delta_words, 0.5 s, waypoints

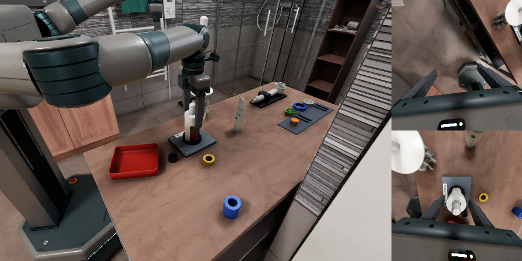R -4 383 596, 0 100 0, 48 0 -88, 75. L -167 239 999, 0 100 0, 14 0 -99, 128. Camera 491, 1 59 81, 100 -2 0

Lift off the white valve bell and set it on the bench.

R down 1 close 26 L right 0 tipaway 0
